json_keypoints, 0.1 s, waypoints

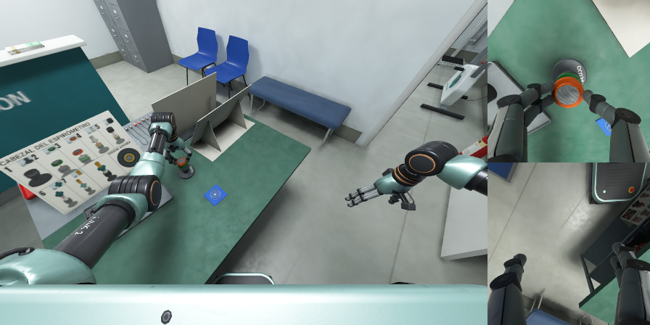R 383 -448 202, 0 0 -100, 0 100 0, 126, tips 0 -75 146, 12 74 147, -12 74 147. L 644 307 105, -2 1 -100, 12 -99 -2, 42, tips 0 30 145, 12 -30 146, -12 -30 147. Base. Head 0 52. Camera 130 -2 748, 61 0 -79, 0 -100 0
{"right": {"points": [383.0, -448.3, 322.3, 382.6, -521.2, 202.2, 382.6, -375.1, 202.4], "thumb": [0.0, -74.9, 145.6], "index": [11.5, 73.6, 146.7], "middle": [-11.5, 73.6, 146.7]}, "left": {"points": [645.8, 304.9, 224.8, 647.3, 275.8, 104.4, 639.8, 337.5, 105.4], "thumb": [0.0, 29.5, 145.3], "index": [11.5, -29.8, 146.5], "middle": [-11.5, -29.6, 146.7]}, "base": [0.0, 0.0, 0.000], "head": [-0.001, 0.908]}

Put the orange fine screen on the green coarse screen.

{"right": {"points": [382.4, -447.9, 322.6, 382.2, -520.9, 202.5, 382.2, -374.8, 202.6]}, "left": {"points": [645.9, 304.9, 212.8, 647.2, 283.1, 92.4, 641.4, 330.5, 93.2], "thumb": [0.0, 16.5, 142.4], "index": [11.5, -19.5, 144.5], "middle": [-11.5, -18.2, 144.5]}, "base": [0.1, -0.3, -0.001]}
